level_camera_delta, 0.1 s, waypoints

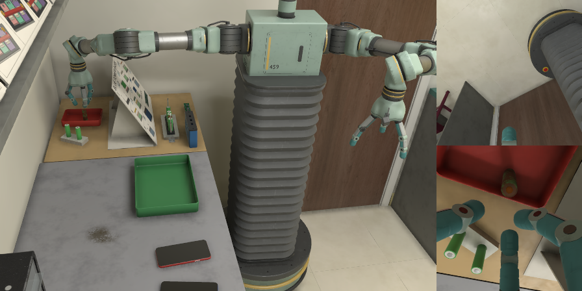R -525 818 1551, -1 100 1, 100 1 -6, 25, tips 0 -34 146, 12 7 147, -12 7 146. L 512 671 1081, 0 100 0, -100 0 -9, 142, tips 0 82 147, 71 -41 147, -71 -41 147. Base. Camera 929, 2 54 84, 100 -3 0

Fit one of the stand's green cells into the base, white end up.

R509499421499493499499t500500500i499500500m500500500 L499500500500500500500 B500500500
